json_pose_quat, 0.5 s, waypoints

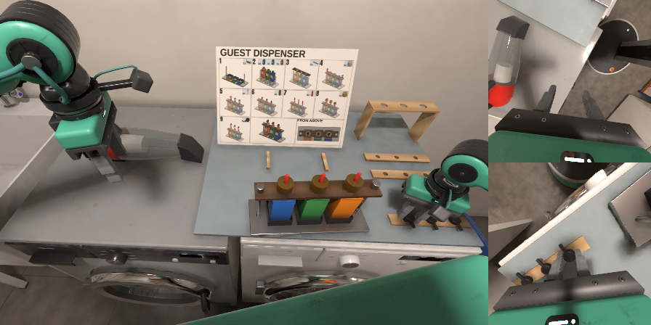R 317 -487 35, -1 1 -100, 63 77 0, 22. L 443 158 251, 0 0 -100, -100 -3 0, 54. Base. Camera 130 -17 569, 64 -13 -76, -20 -98 0
{"right": {"position": [0.317, -0.487, 0.035], "rotation": [0.005, -0.336, -0.942, -0.002], "gripper": 0.022}, "left": {"position": [0.443, 0.158, 0.251], "rotation": [0.001, -0.716, 0.698, 0.002], "gripper": 0.054}, "base": [0.000, 0.000, 0.000]}

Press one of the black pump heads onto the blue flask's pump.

{"right": {"position": [0.325, -0.452, 0.118], "rotation": [0.004, -0.178, -0.984, -0.003], "gripper": 0.012}}
